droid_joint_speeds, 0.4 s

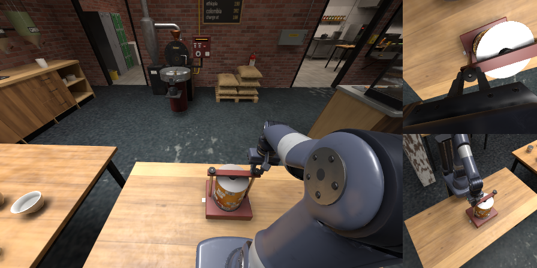R joints 14 10 104 0 66 170, 380 -77 310, 0 0 -100, 6 100 0, 30. Torso joints 539. Base. Camera 25 156 815, 77 2 -64, 3 -100 0

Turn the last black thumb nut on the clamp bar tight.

[0.00, 0.00, 0.00, 0.00, 0.00, -0.53, 0.63, 0.000, 0.000, 0.000, 0.000]
